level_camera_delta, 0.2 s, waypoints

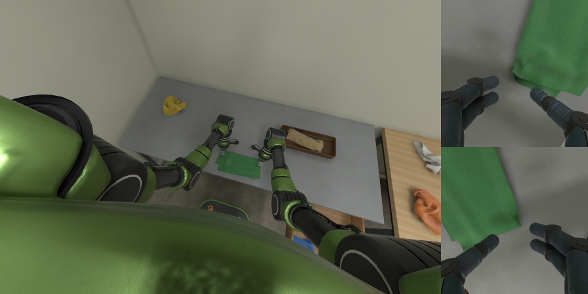R 248 926 337, 7 99 12, 47 -14 87, 39, tips 0 -29 145, 12 28 147, -12 28 147. L 18 925 408, 1 99 14, -10 14 -99, 40, tips 0 29 145, 12 -28 147, -12 -28 146. Base. Head 18 66. Camera 1804, 0 91 41, 100 0 0

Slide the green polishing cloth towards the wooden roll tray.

R502496492503506498501t500500500i500500500m500500500 L494496495503494499501t500500500i500500500m500500500 B500500500
